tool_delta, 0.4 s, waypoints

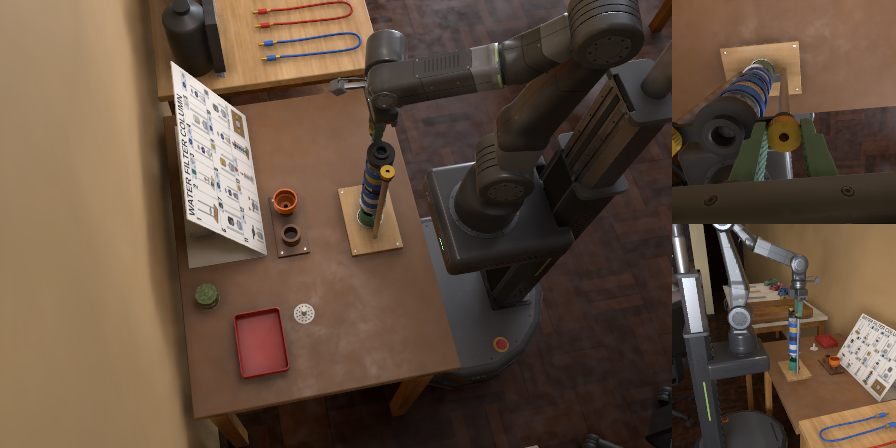R 119 1155 779, 0 100 0, -19 0 98, 28. Base. Camera 1499, 3 90 43, 100 -3 0

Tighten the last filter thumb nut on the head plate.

R499500500500500505514 B500500500
